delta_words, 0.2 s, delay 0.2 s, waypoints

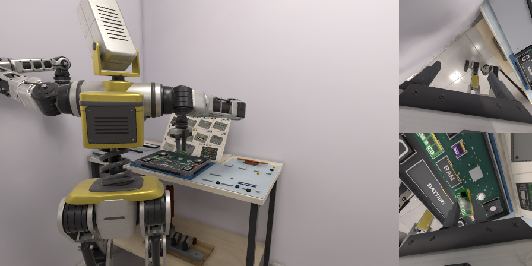R -88 343 1187, 0 100 0, 68 0 73, 29. L -628 133 1094, 0 100 0, 98 0 19, 110. Base. Camera 427, 1 20 98, 100 -3 0

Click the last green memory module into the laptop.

R left 66 down 26 away 26 ccw 14 close 8 L left 1 near 1 tipaway 0 B500500500
